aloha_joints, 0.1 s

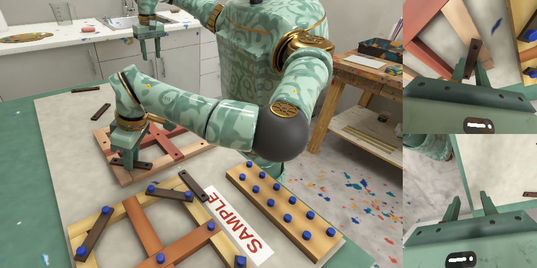R joints 138 67 -110 131 -108 111 -77, 386 -279 141, 1 -1 -100, 97 22 1, 46. L joints 97 46 -85 101 113 -99 53, 554 206 43, 15 -9 -98, 54 84 0, 25. Torso joints 240. Base. Camera 555 671 454, -31 -74 -60, -93 37 1
[1.701, 0.802, -1.489, 1.770, 1.974, -1.728, 0.928, 0.23, 2.405, 1.166, -1.926, 2.281, -1.888, 1.934, -1.348, 0.42, 0.240, 0.000, 0.000, 0.000]

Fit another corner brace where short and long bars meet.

[1.713, 0.801, -1.488, 1.766, 1.988, -1.738, 0.930, 0.23, 2.378, 1.129, -1.919, 2.251, -1.886, 1.913, -1.299, 0.33, 0.240, 0.000, 0.000, 0.000]
